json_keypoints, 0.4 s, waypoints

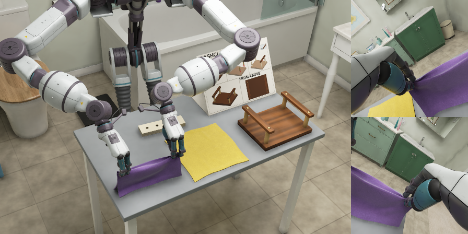R 772 -272 930, 19 4 -98, 97 16 20, 0, tips 22 46 154, 34 66 155, 8 65 154. L 742 -49 929, 19 4 -98, -96 -18 -20, 0, tips 20 -47 153, 33 -64 154, 7 -66 155. Base. Camera 1981 -495 2221, -72 26 -64, 32 95 2
{"right": {"points": [748.8, -276.6, 1047.2, 762.4, -273.5, 927.6, 781.7, -270.3, 931.6], "thumb": [22.0, 46.3, 154.0], "index": [34.3, 66.1, 155.5], "middle": [8.2, 65.5, 154.5]}, "left": {"points": [718.7, -53.7, 1046.9, 732.3, -50.4, 927.3, 751.6, -46.8, 931.3], "thumb": [19.9, -46.9, 153.1], "index": [32.5, -63.5, 154.3], "middle": [7.4, -65.6, 155.0]}, "base": [0.0, 0.0, 0.000]}

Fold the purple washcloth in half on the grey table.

{"right": {"points": [796.2, -267.8, 1069.1, 827.1, -261.6, 952.8, 845.7, -258.6, 959.7], "thumb": [24.6, 75.5, 143.0], "index": [30.3, 51.2, 149.2], "middle": [7.4, 53.6, 148.3]}, "left": {"points": [766.6, -45.2, 1069.7, 797.1, -38.7, 953.4, 815.6, -35.3, 960.1], "thumb": [24.2, -73.4, 142.6], "index": [30.1, -52.0, 149.4], "middle": [7.2, -52.1, 147.7]}, "base": [0.0, 0.1, 0.000]}
